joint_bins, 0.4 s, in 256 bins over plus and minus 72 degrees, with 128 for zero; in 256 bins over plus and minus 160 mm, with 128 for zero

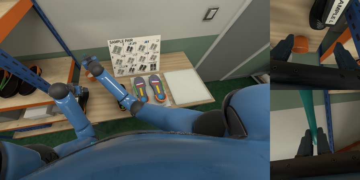R joints -40 35 81 -17 -41 15, 683 238 234, 85 47 -23, -48 88 -2, 15. L joints 13 5 139 0 -112 -14, 472 309 144, 51 12 -85, -3 99 12, 94. Torso joints 643. Base. Head -10 60. Camera 96 -10 702, 49 -9 -87, -18 -98 0

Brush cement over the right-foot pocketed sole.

145 117 155 159 99 99 1 128 128 128 128 128 128 255 128 128 128 128 128 128
